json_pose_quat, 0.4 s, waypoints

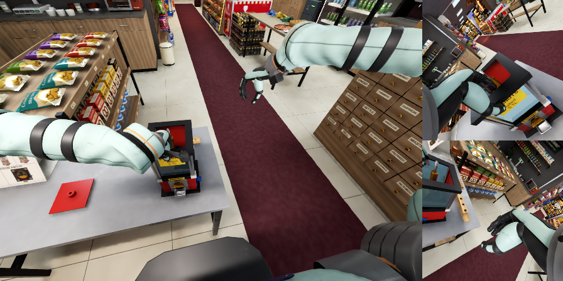R 508 -233 383, 0 0 -100, 87 49 0, 22, tips 13 22 104, 18 57 105, 4 57 105. L 414 47 288, 10 -5 -99, -99 6 -10, 35, tips 12 -15 104, 18 -63 105, 3 -63 105. Base. Head -12 45. Camera 107 -18 672, 64 -15 -75, -21 -98 1
{"right": {"position": [0.508, -0.233, 0.383], "rotation": [0.002, -0.504, -0.864, 0.001], "gripper": 0.022, "thumb": [0.013, 0.022, 0.104], "index": [0.018, 0.057, 0.105], "middle": [0.004, 0.057, 0.105]}, "left": {"position": [0.414, 0.047, 0.288], "rotation": [0.021, -0.684, 0.727, -0.052], "gripper": 0.035, "thumb": [0.012, -0.015, 0.104], "index": [0.018, -0.063, 0.105], "middle": [0.003, -0.063, 0.105]}, "base": [0.000, 0.000, 0.000], "head": [-0.208, 0.787]}

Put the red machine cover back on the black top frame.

{"right": {"gripper": 0.023}, "left": {"position": [0.414, 0.047, 0.297], "gripper": 0.036, "index": [0.018, -0.062, 0.105]}, "head": [-0.206, 0.787]}
